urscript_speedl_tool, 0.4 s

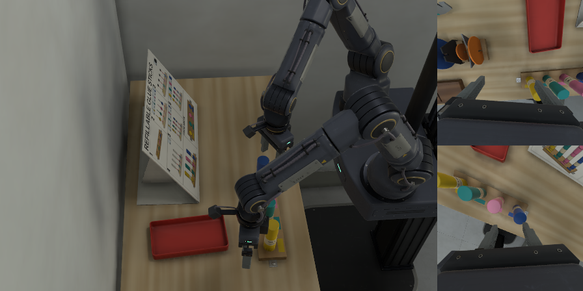R 168 1246 1011, -1 100 -1, -56 0 83, 54. L 90 1248 719, 1 100 0, 10 0 99, 110. Base. Camera 1430, 1 77 64, 100 -1 0

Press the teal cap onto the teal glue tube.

speedl(in_tool([-0.014, 0.021, 0.001, 0.00, -0.02, 0.00]), a=5) # right
rq_move(0) # right
speedl(in_tool([0.000, 0.000, 0.000, 0.00, 0.00, 0.00]), a=5) # left
rq_move(0) # left
set_base([0.000, 0.000, 0.000])
